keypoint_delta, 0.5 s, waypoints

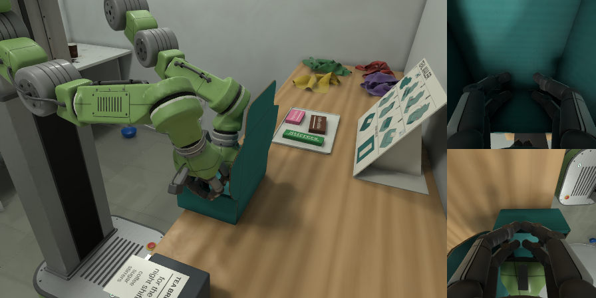R -22 418 538, 21 91 35, -90 5 42, 0, tips 19 -8 147, 18 6 147, -18 8 147, -18 -10 147. L -5 494 580, -9 97 -23, 91 -1 -41, 36, tips 18 26 147, 18 -26 146, -18 -25 146, -18 27 147. Base. Camera 1317, 1 51 86, 100 -2 0

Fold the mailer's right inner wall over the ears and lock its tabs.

R501512499500499501500499501t500506498i500492497m500491497r500508497 L498511501504499495496500499t500500500i500496503m500499500r500500500 B500500500
